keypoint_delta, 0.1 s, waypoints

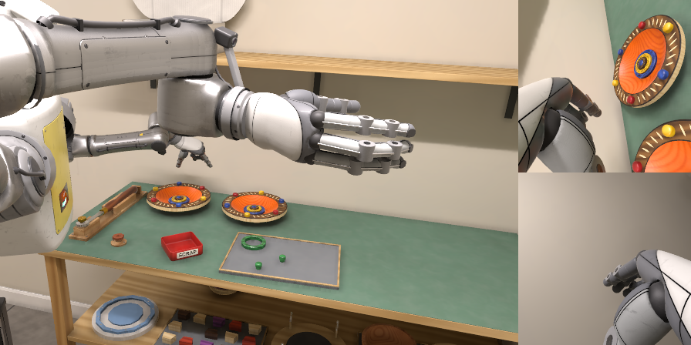R 138 112 507, 97 0 25, 25 13 -96, 104, tips 9 -10 133, 25 112 135, 7 113 135, -11 113 131. L -226 564 1590, -2 87 50, -99 4 -12, 72, tips 9 9 133, 16 -112 134, 6 -47 80, -11 -43 71. Base. Camera 749, 1 34 94, 100 -4 0

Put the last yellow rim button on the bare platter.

R501500500499500500499500500 L481498513504498502496499498t500501500i500499500m501500499r500500500 B500500500
